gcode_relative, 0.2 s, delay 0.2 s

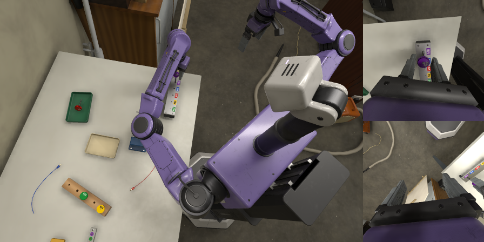R 367 -337 269, 0 0 -100, 0 100 0, 94. L 516 -74 109, 0 0 -100, -91 -42 0, 40. Base. Camera 110 334 949, 24 -30 -92, -66 -75 7

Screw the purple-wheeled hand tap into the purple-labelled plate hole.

T2 G91 G1 X0.6 Y0.1 Z-0.5 A0.1 B0.0 C23.6 S39.6
